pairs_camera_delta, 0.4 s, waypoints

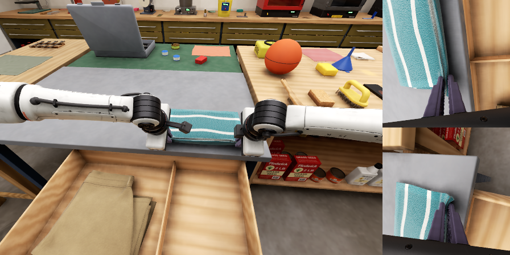R 172 54 589, 4 29 96, -7 95 -29, 7. L -84 39 606, 5 29 96, -8 96 -28, 9. Base. Head 6 43. Camera 1321, 0 -73 -68

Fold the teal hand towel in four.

R: position x=+0 y=-1 z=+0 rotation rx=+0.0 ry=+0.1 rz=+0.0 grip=+25 | L: position x=-1 y=-1 z=+0 rotation rx=+0.5 ry=-0.2 rz=+0.1 grip=+23 | base forward=+0 left=+0 turn_left=+0.0 | head pan=+0.1 tilt=+0.0
